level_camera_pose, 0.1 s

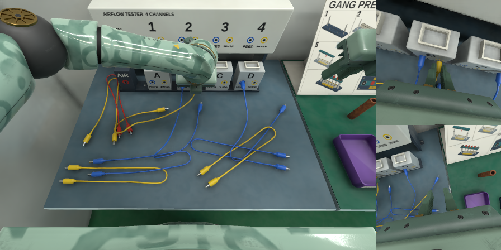R 344 293 317, 0 94 35, 100 0 0, 26. L 23 447 425, 0 87 49, 100 0 0, 12. Base. Head 0 59. Camera 507, 0 86 52, 100 0 0
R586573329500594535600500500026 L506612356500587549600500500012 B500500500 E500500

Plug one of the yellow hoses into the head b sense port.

R586574330500594535600500500026 L506612358500586551600500500000
